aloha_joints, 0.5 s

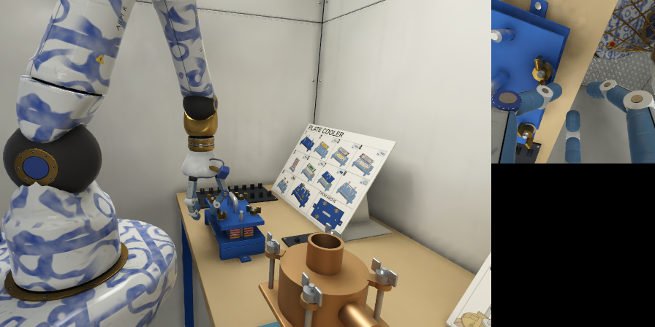R joints 26 16 51 138 -23 34 -110, 336 108 952, 0 -1 -100, -90 44 0, 34, tips 0 -23 146, 22 13 146, -23 13 146. Torso joints 576. Base. Camera 53 -462 1232, 56 79 -25, 82 -58 2
[0.446, 0.279, 0.894, 2.408, -0.402, 0.596, -1.915, 0.24, 0.000, -0.023, 0.146, 0.022, 0.013, 0.146, -0.023, 0.013, 0.146, 0.576, 0.000, 0.000, 0.000]

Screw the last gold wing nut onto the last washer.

[0.555, 0.172, 0.950, 2.405, -0.284, 0.608, -1.999, 0.15, 0.000, -0.021, 0.147, 0.018, 0.010, 0.146, -0.018, 0.011, 0.146, 0.575, 0.000, 0.000, 0.000]
